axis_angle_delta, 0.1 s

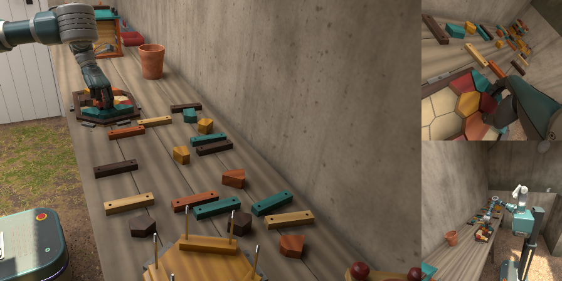R 436 -143 55, 0 0 -100, 23 -97 0, 39, tips 15 17 124, 24 71 125, 6 70 125, -10 43 56, -22 42 51. Base. Camera 204 -1328 625, 43 73 -52, 88 -48 5

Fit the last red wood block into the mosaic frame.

position: 0.0 0.0 0.0; gripper: 4.1; thumb: 0.0 -0.1 0.0; index: 0.0 0.1 0.0; middle: 0.0 0.1 0.0; ring: 0.0 0.0 0.0; little: 0.0 0.0 0.0
base: 0.0 0.0 0.0
